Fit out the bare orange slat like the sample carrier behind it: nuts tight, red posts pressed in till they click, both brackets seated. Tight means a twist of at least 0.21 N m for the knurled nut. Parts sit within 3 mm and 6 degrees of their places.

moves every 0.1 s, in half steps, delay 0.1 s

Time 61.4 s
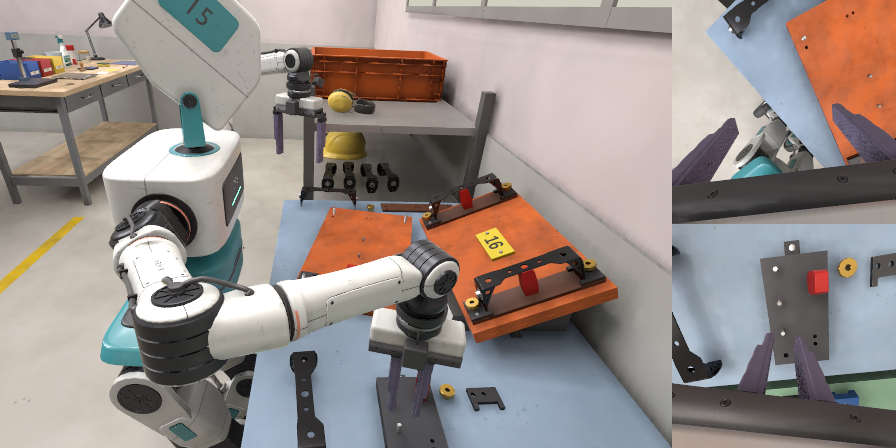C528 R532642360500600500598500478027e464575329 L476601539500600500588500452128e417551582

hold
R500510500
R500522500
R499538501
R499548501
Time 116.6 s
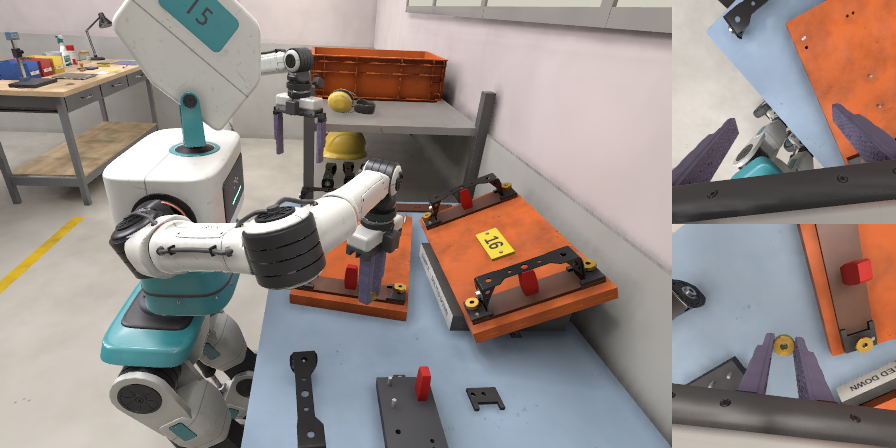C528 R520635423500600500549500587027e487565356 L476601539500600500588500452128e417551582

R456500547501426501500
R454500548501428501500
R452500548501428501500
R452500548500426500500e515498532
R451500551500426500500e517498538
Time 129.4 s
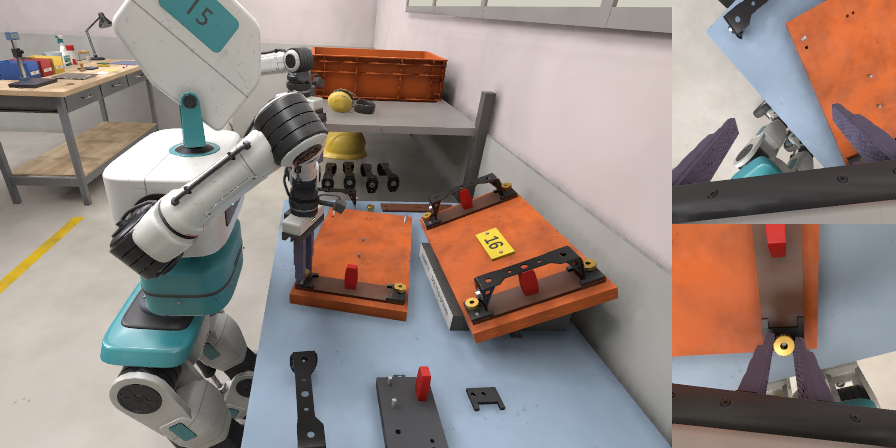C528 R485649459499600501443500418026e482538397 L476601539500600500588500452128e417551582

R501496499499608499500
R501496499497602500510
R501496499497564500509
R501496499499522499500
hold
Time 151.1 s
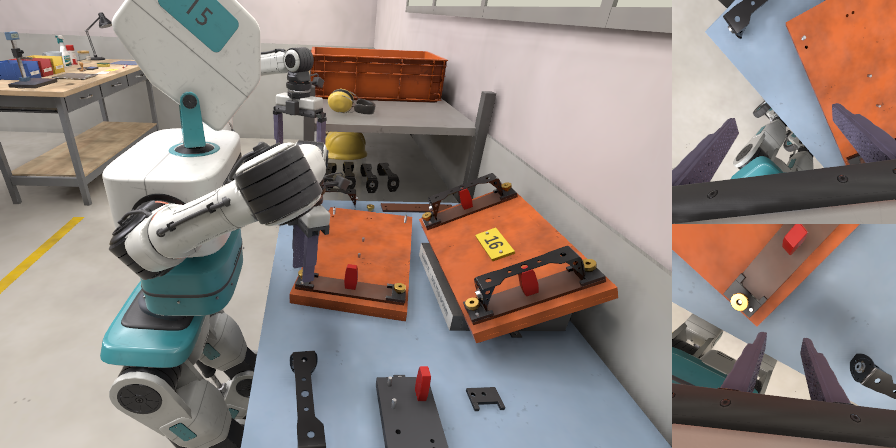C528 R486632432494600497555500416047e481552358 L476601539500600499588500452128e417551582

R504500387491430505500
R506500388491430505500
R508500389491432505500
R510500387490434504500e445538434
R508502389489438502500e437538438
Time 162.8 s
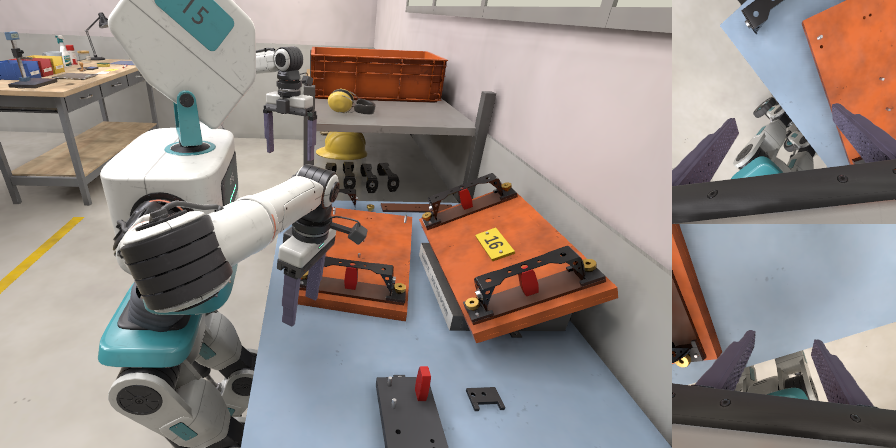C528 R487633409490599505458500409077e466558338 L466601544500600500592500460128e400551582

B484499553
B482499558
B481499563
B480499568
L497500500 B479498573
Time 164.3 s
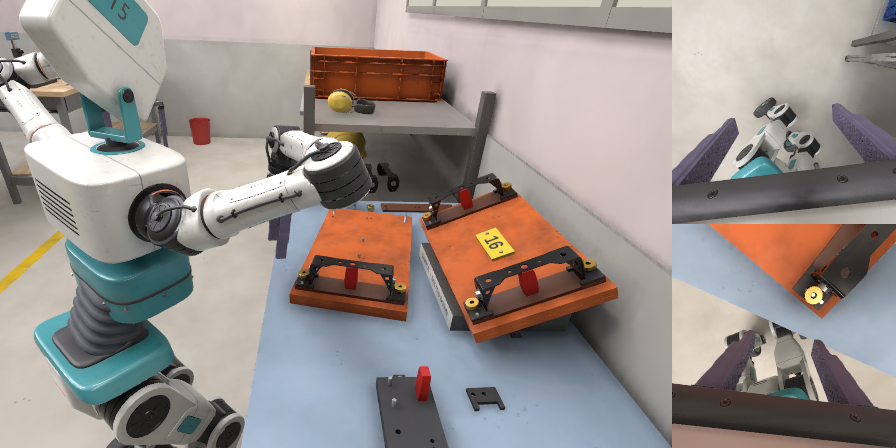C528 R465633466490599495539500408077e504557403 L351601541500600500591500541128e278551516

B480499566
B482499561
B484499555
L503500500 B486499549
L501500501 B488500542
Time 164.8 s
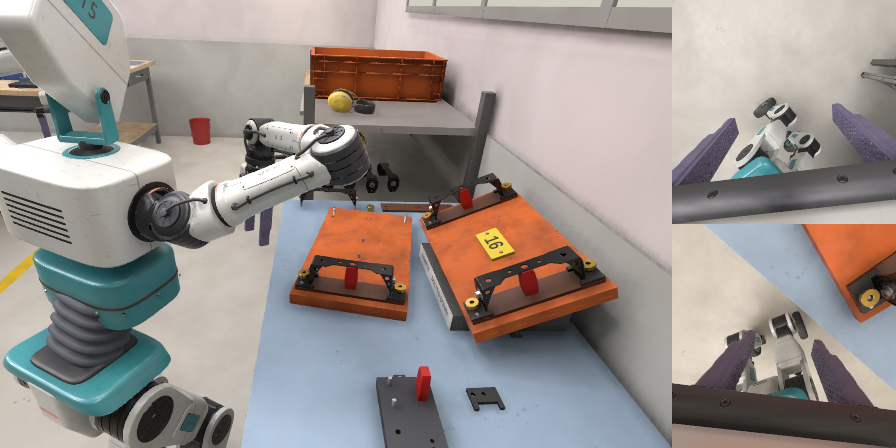C528 R451633477491599493559500420077e503557424 L322601523500600500579500561128e258551483

R501500499 L501500501 B490500535
B492500527
L501500501500502500500 B494500519
B496500511
L501500501 B500500504
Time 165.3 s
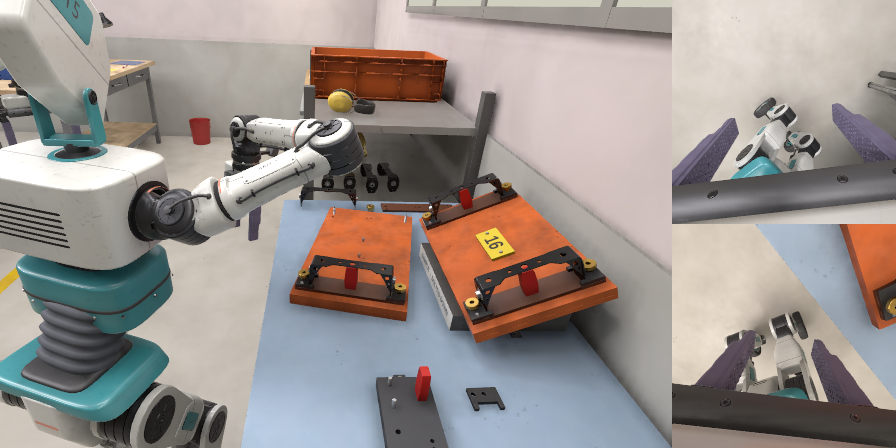C528 R444633480492599493568500426077e502558432 L311601512500600500572500569128e252551469

B508500501
B519500500
B530500500
B541500500
B550500500
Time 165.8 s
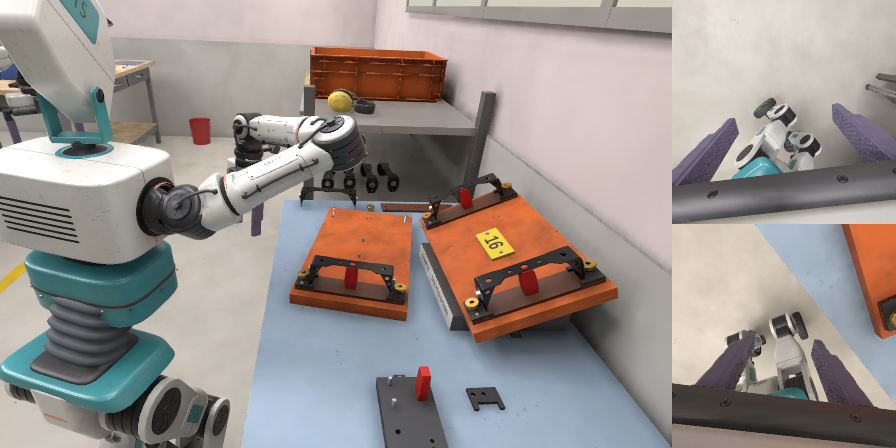C528 R447632490492599493568500427077e505558444 L313601521500600500572500569128e255551480

B556500500
B561500500
B564500500
B565500501
B563500501
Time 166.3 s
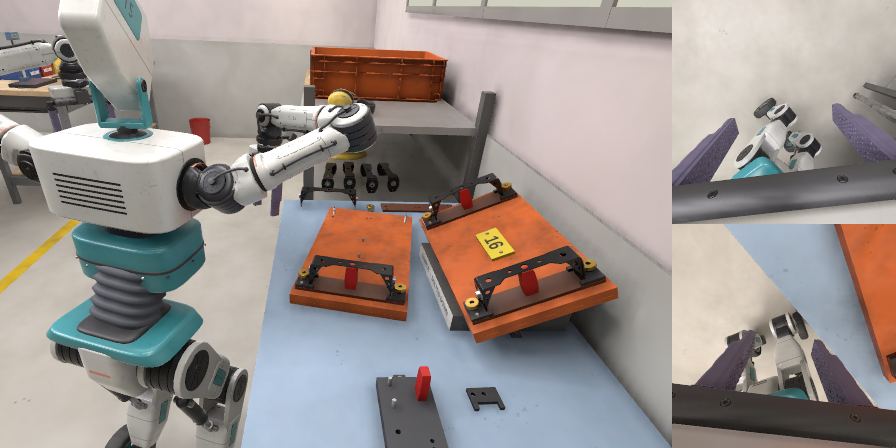C528 R456633521492599493568500427077e515558477 L323601553500600500572500569128e265551513

B559500500
R500500497 B554500500
B547500500
B538500500
B527500500
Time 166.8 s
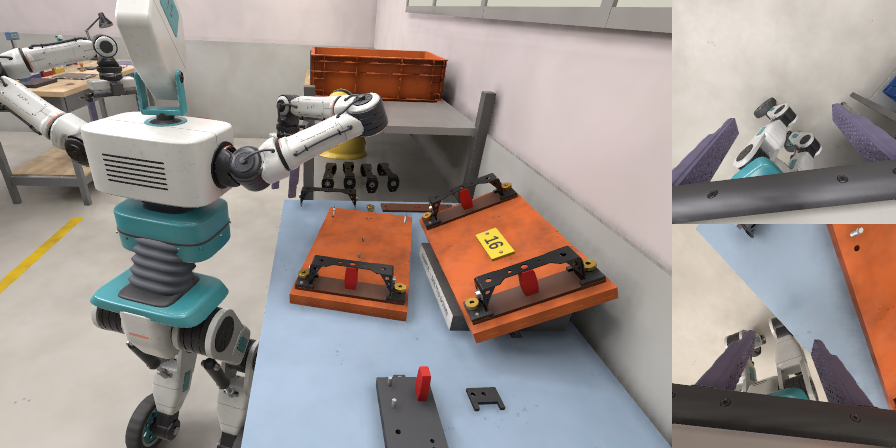C528 R464633550492599492568500427077e523558504 L331601582500600500572500569128e273551540

B516500500
B507500498
B507500489
B516500473
B527499456
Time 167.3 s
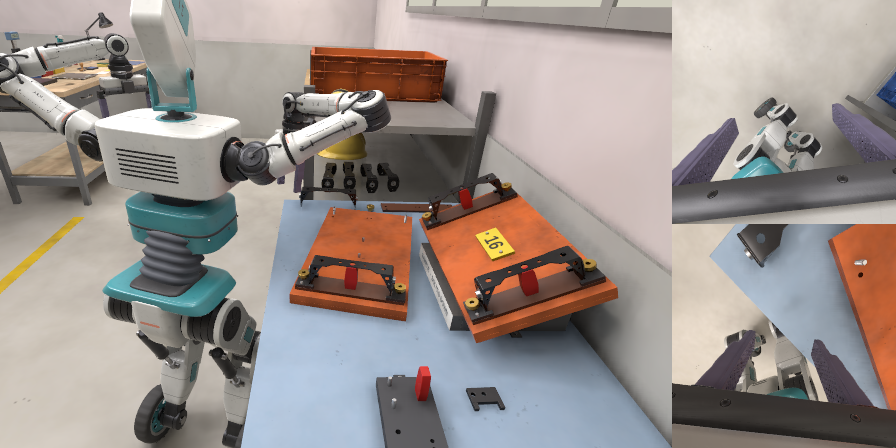C528 R467632555492599493566500425077e525558506 L335601590500600500574500567128e276551551

R504502504 L505502506 B536498444
B541498436
R501500499 B543498433
B542497435
B537498442
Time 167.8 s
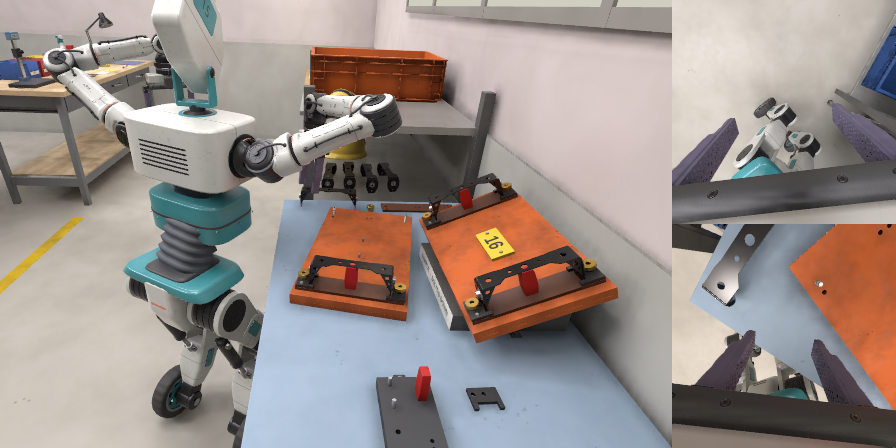C528 R486633557490599495548500412077e531558494 L365601621500600500587500549128e301550598

B529499453
B520499468
L496500498 B510499485
R499500501 L496500498
hold
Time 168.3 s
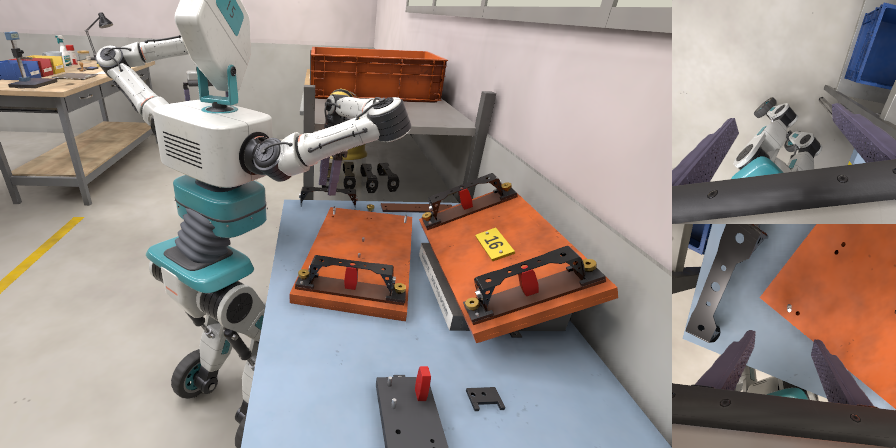C528 R498633555490599496536500407077e533558489 L386601635500600500593501537128e315550616

hold
hold
hold
hold
R510500502
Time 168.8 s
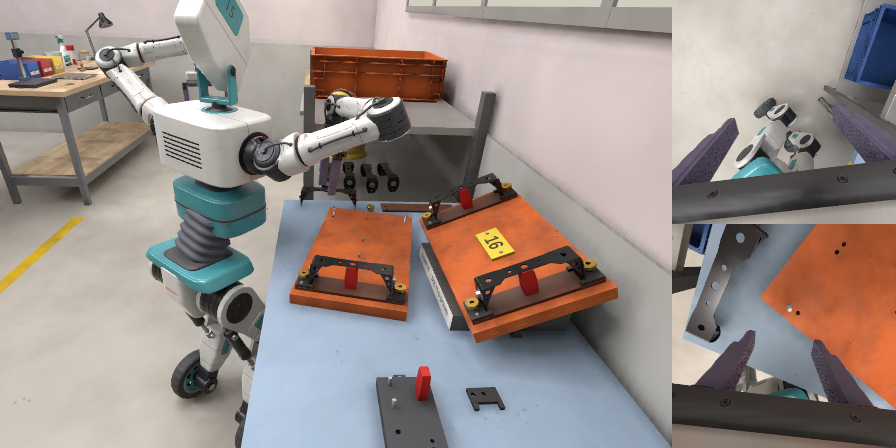C528 R497633555490599496536500407077e533558489 L385601634500600500593500538128e314551615

R522502507500502500500
R542504511500504500500
R561504518500504497500
R579504523500506497500
R593506527500510497500e511526504
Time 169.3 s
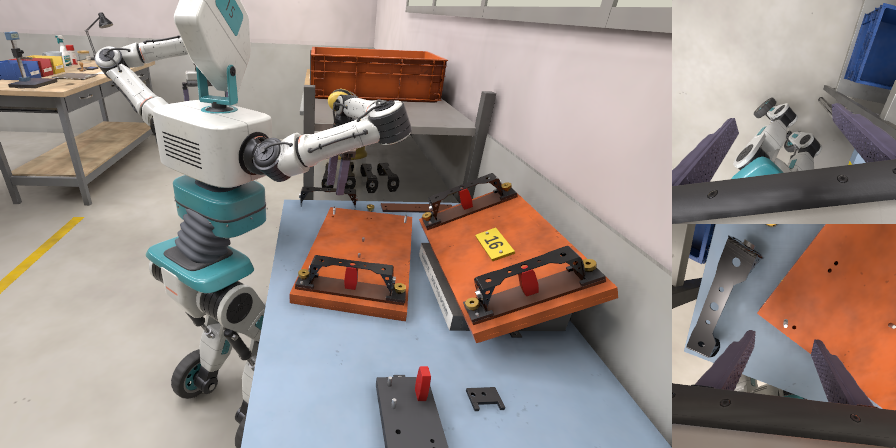C528 R508633559491599496534500406077e534561489 L385601634500600500593500538128e314551615

R599508527502512496500
R599508527502512496500
R597506529502512496500
R599506530500512494500
R600506529502512493500
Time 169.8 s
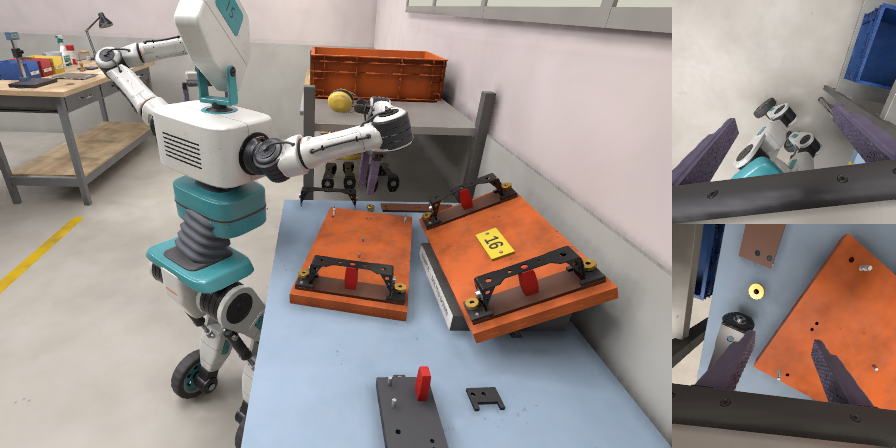C528 R535635566492600498523500403077e537565494 L385601634500600500593500538128e314551615

R599504530502512493500
R599506530502512493500e502494544
R599508530502512493500
R599512530502512493500
R599516530500512494500
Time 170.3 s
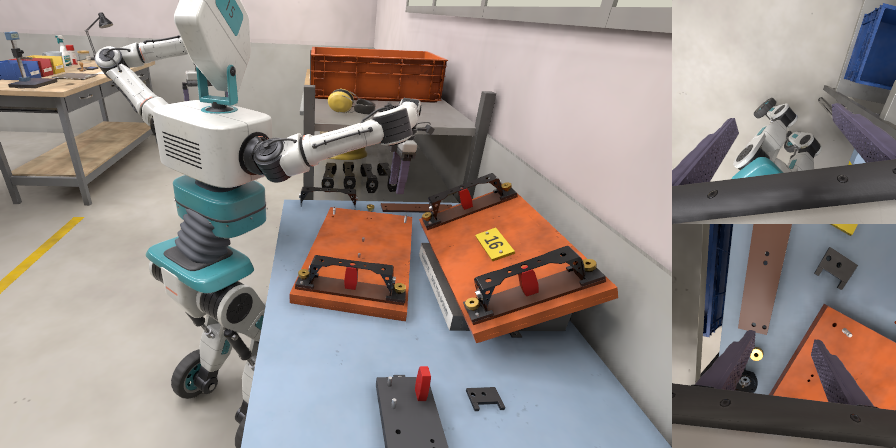C528 R562637574496600499511500401077e537566506 L385601634500600500593500538128e314551615

R593524530502510496500
R583534528502510496500
R565544522500508494500
R543546515500504494500
R524534509502502496500
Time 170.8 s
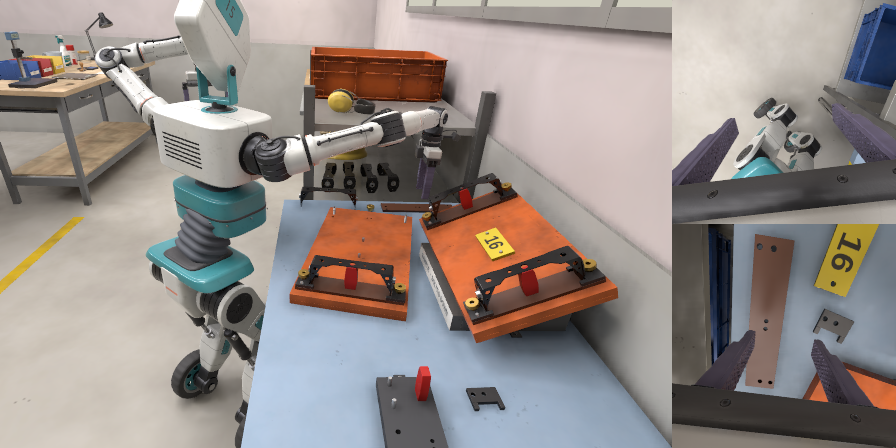C528 R584646580498600499502499400077e537575524 L385601634500600500593500538128e314551615

R510522505
R503512503501502499500
hold
hold
hold
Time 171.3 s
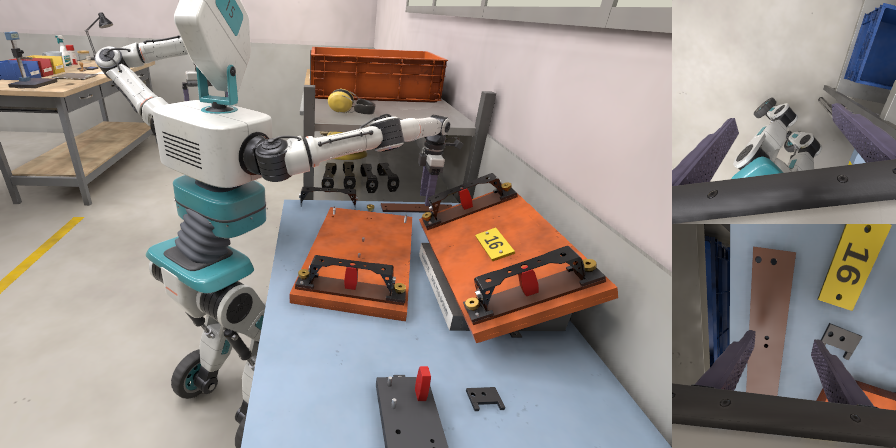C528 R586651581499600500501500400077e537576524 L385601634500600500593500538128e314551615

hold
R497496505
R494490511500498500500
R483492523
R477498531500496500500
R481506527
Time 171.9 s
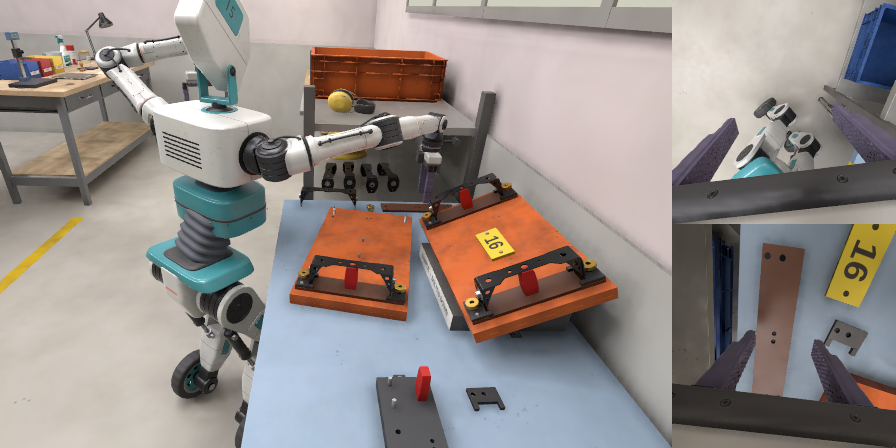C528 R583649585500600500503500400077e536576527 L385601634500600500593500538128e314551615

R491510514500498500500
R497508505
hold
hold
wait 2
R500510500
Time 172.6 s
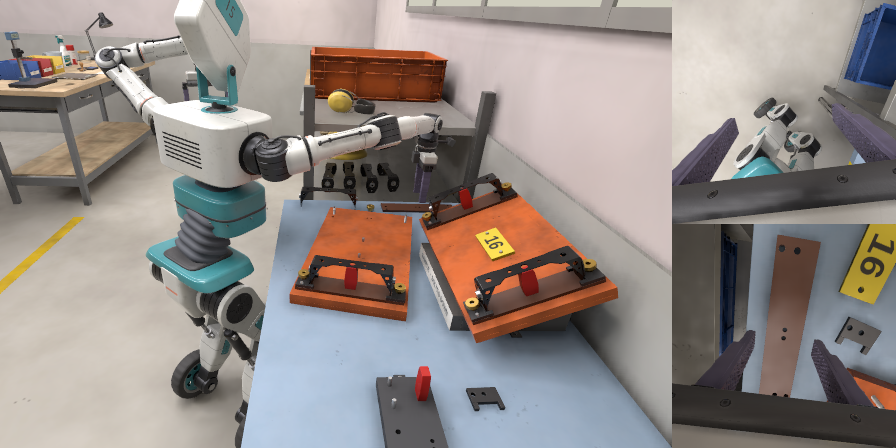C528 R582651587500600500504500400077e536576528 L385601634500600500593500538128e314551615

R501522501
R501540501
R500548500
R500542500
R500528500
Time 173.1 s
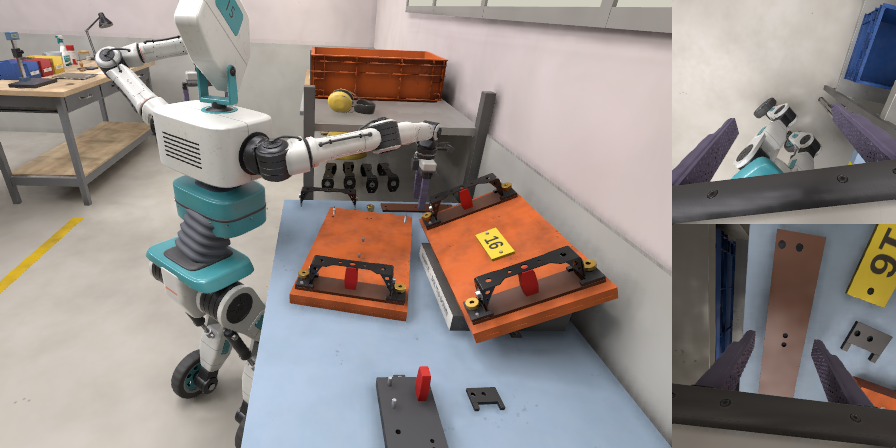C528 R582660587499600500504500400077e537581529 L385601634500600500593500538128e314551615

R500514500
hold
hold
hold
R500498500499500499460
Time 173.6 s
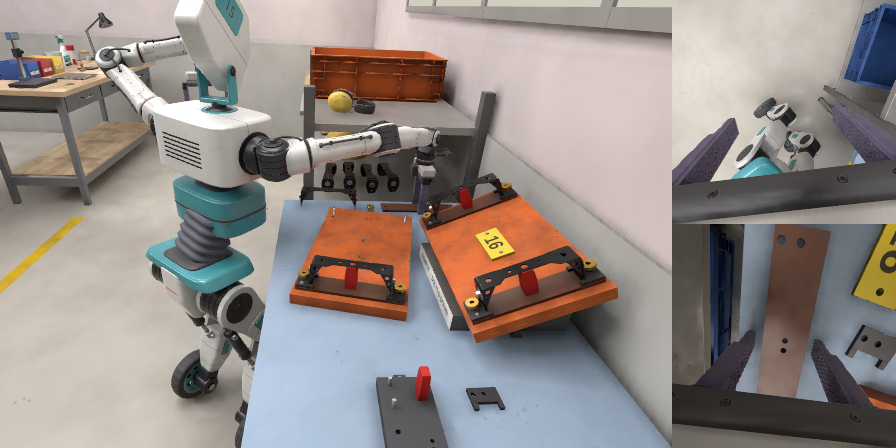C528 R582662587500600500504500400077e537582529 L385601634500600500593500538128e314551615

R500500500499500499460
R500500500500500500460
R500500500500500500460
R501500501500500500490
R501500501501500501490
R501500501501500501490
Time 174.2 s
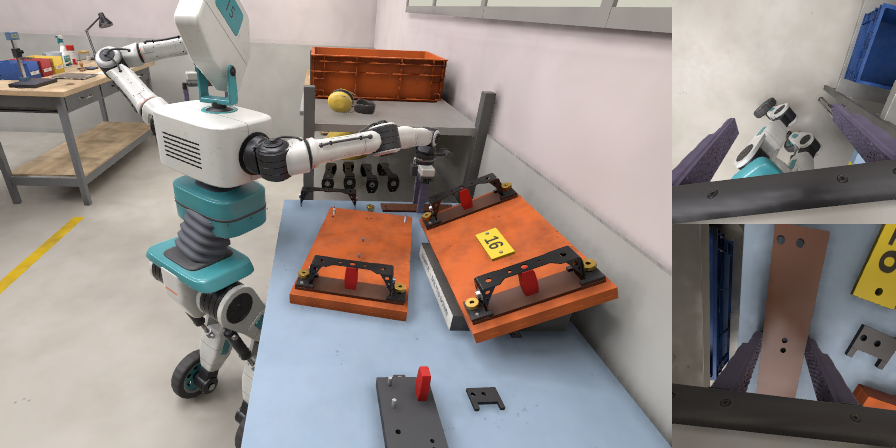C528 R582662587500600499504499400058e536582529 L385601634500600500593500538128e314551615

hold
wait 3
R500496500
R500486500
R499462499501502499500
R495430497501504499500
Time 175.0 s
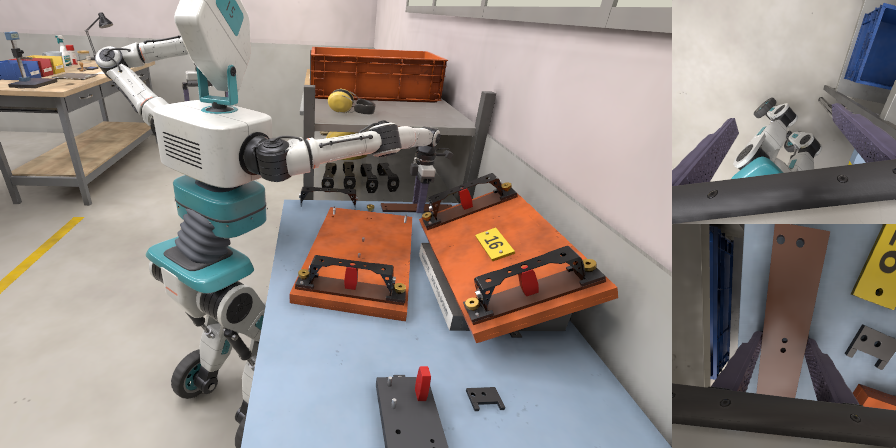C528 R582662587499600499504499400058e537580528 L385601634500600500593500538128e314551615

R480408486500506500500
R466398471500508500500e502436448
R449412454500510500500e505444421
R434432441501512501500e507468403
R425456433500512503500e504484398
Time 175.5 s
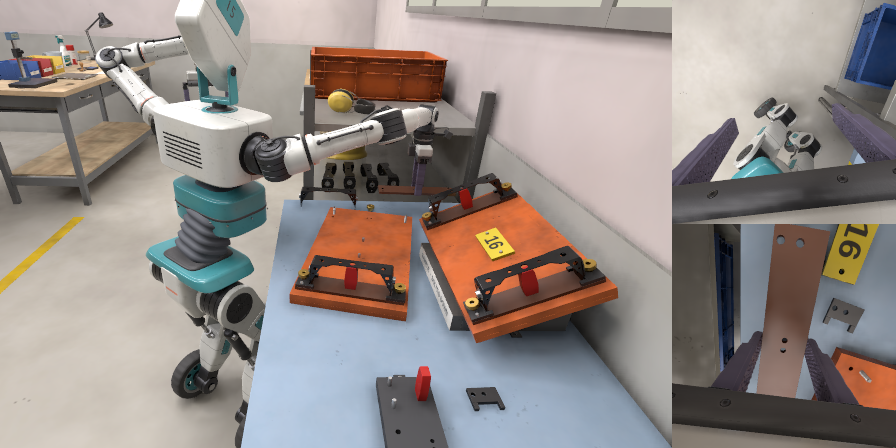C528 R573640579501600500496500400058e538568510 L385601634500600500593500538128e314551615

R422472430500510503500e499494402
R418484428500510503500e496502408
R418490428500512503500e493512413
R418494428500510503500e489520419
R421496431500508503500e488528426
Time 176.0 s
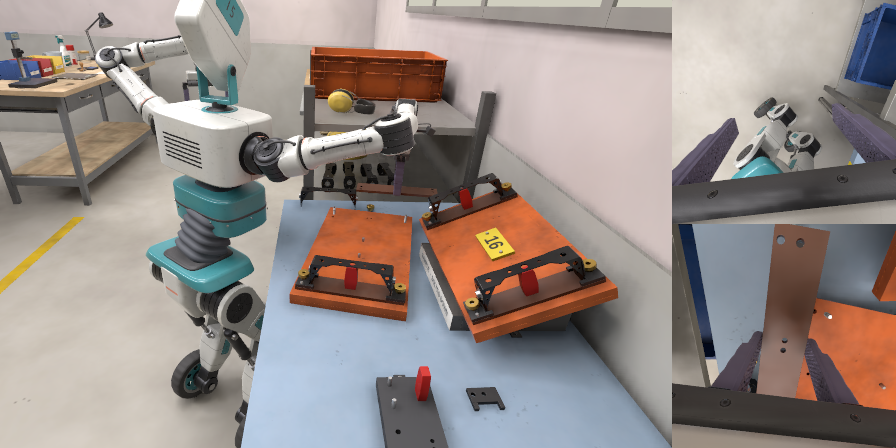C528 R552635560501600501484501401058e536570484 L385601634500600500593500538128e314551615

R431502440497508503500e488530438
R445508453497506503500e490528453
R465510469e493520471
R484508485e497510484
R493504495500502500500e499504496
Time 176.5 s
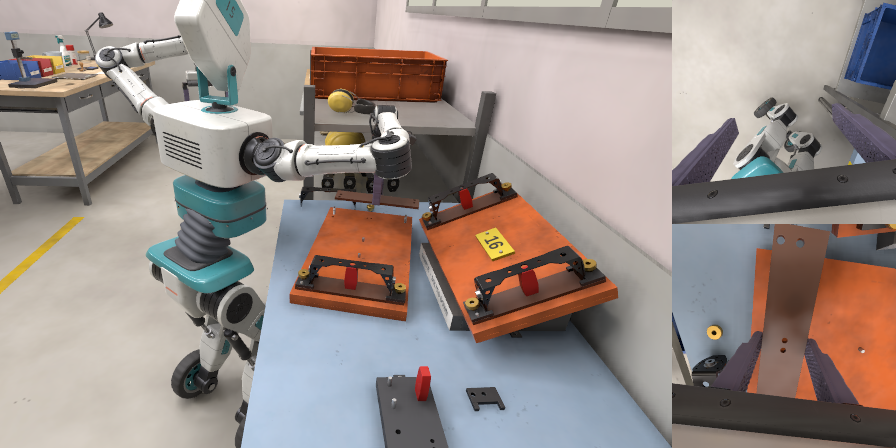C528 R538638547500600500480500402058e534576473 L385601634500600500593500538128e314551615

Re500500500
hold
R499494499
hold
hold
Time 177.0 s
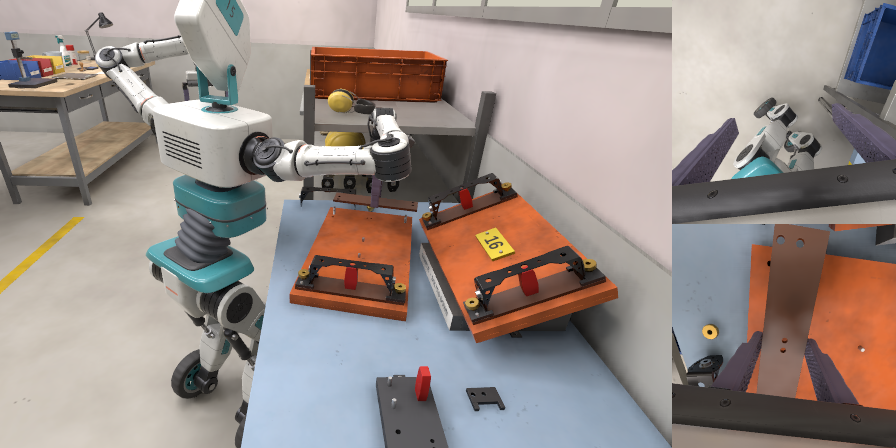C528 R537639547500600500479500402058e534577472 L385601634500600500593500538128e314551615

hold
R494488508500498500500
R488484513
R485490519500496500500
R485500519
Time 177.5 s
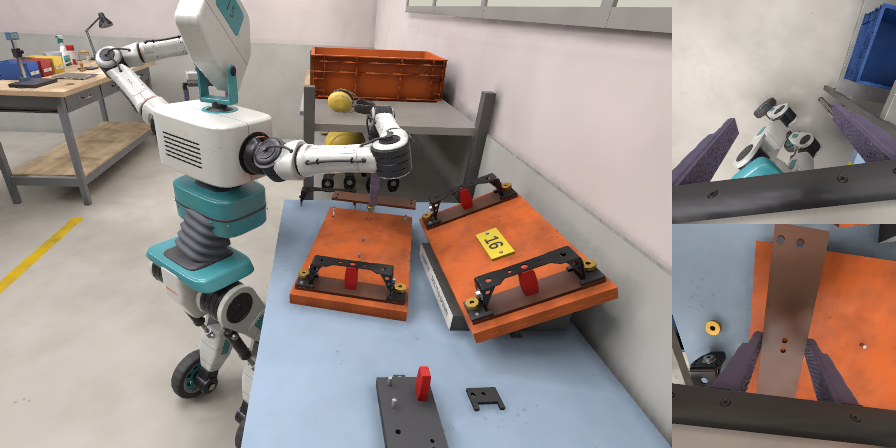C528 R535638550500600500480500402058e534575475 L385601634500600500593500538128e314551615

R489502512
R494496505
R499494501
hold
hold
R500504500
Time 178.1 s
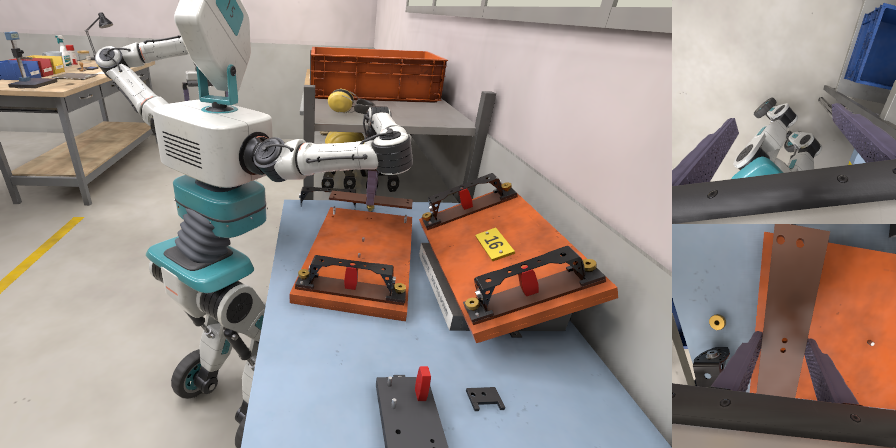C528 R534639551500600500481500402058e535574476 L385601634500600500593500538128e314551615

R500514500
R499528499
R499534499
R497528500
R499516501
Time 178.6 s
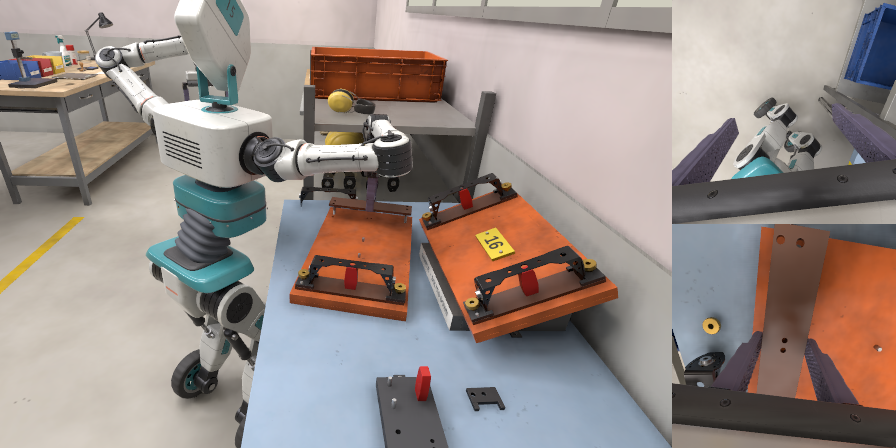C528 R534647551500600500481500402058e535576476 L385601634500600500593500538128e314551615

R500506500
R500500500
hold
R500496500
hold
